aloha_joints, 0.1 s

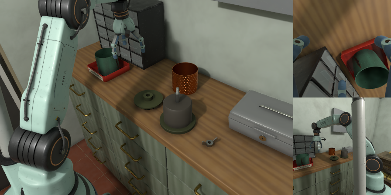R joints -31 23 72 -6 74 -91, 480 271 156, 3 1 -100, -54 84 -1, 127, tips 0 -72 147, 62 36 147, -62 36 147. Torso joints 189. Base. Camera -82 -541 638, 49 62 -62, 74 -67 -8
[-0.534, 0.402, 1.253, -0.107, 1.296, -1.592, 0.89, 0.000, -0.072, 0.147, 0.062, 0.036, 0.147, -0.062, 0.036, 0.147, 0.189, 0.000, 0.000, 0.000]

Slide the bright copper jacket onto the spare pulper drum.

[-0.442, 0.367, 1.299, -0.099, 1.265, -1.682, 0.89, 0.000, -0.072, 0.147, 0.062, 0.036, 0.147, -0.061, 0.036, 0.147, 0.189, 0.000, 0.000, 0.000]
